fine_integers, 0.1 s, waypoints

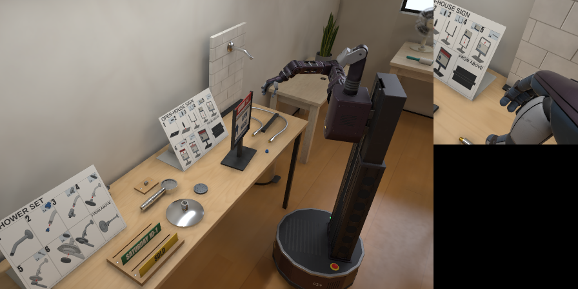R 418 -284 253, 13 41 -90, 97 -24 4, 40, tips 12 13 104, 18 65 105, 4 65 105, -11 66 102, -23 68 92. Base. Camera 351 1523 1161, 16 -80 -58, -98 -21 3
41822,-28440,25349,-22343,-17709,-5344,3957,1204,1323,10391,1802,6533,10529,356,6549,10488,-1063,6631,10235,-2327,6813,9154,0,0,0

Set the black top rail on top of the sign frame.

39558,-35847,13070,-23079,-17345,-4667,4127,1259,1260,10391,1799,6548,10530,357,6606,10487,-1060,6653,10237,-2326,6824,9151,-39,-75,-7
